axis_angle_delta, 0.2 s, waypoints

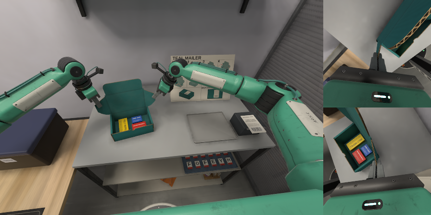R 672 -23 165, 13 53 -84, 96 -26 -2, 2. L 622 259 174, 6 -12 -99, -80 -60 2, 2. Base. Head -6 46. Camera 137 -7 626, 69 -7 -72, -10 -100 0

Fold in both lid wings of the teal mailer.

right position: -1.0 0.4 0.1; rotation: 0.00 0.00 -1.00 10.0; gripper: 0.0
left position: -0.6 -0.5 0.0; rotation: 0.02 0.00 1.00 10.0; gripper: 0.0
base: 0.0 0.0 0.0
head: 0.1 0.0
